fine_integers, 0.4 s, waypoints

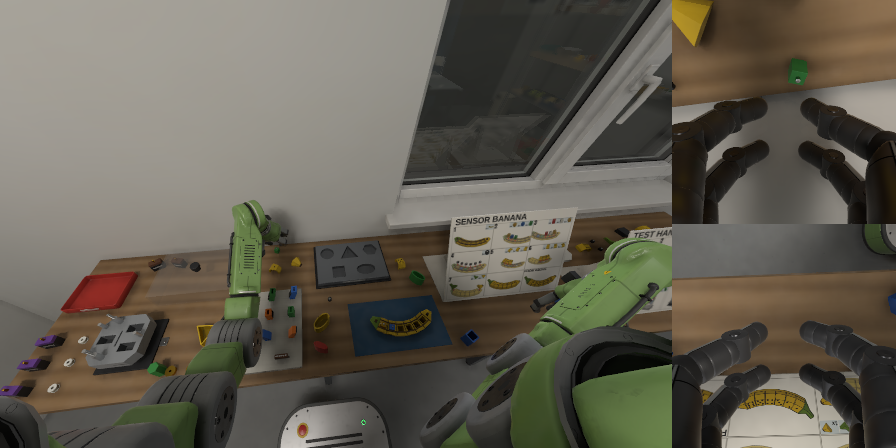R 291 -600 147, 0 0 -100, 0 100 0, 22, tips 18 -19 147, 18 19 147, -18 19 147, -18 -19 147. L 677 165 90, 42 -8 -90, 19 98 0, 23, tips 18 19 147, 18 -20 147, -18 -19 146, -18 20 146. Base. Camera 113 -9 748, 68 -7 -73, -10 -100 0
29058,-59960,14665,-2,-31403,-21,2219,1842,-1882,14679,1842,1937,14696,-1842,1937,14696,-1842,-1887,14692,67717,16462,8983,2621,26840,-598,2261,1844,1889,14676,1842,-1973,14661,-1842,-1889,14634,-1842,1959,14650,0,0,0

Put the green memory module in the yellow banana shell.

29055,-59980,14652,-2,-31398,-4,2188,1842,-1877,14682,1842,1923,14710,-1842,1923,14710,-1842,-1925,14713,69387,17422,6848,2056,26579,-432,2275,1844,1968,14681,1842,-1945,14675,-1842,-1882,14639,-1842,1997,14682,-9,-12,-1
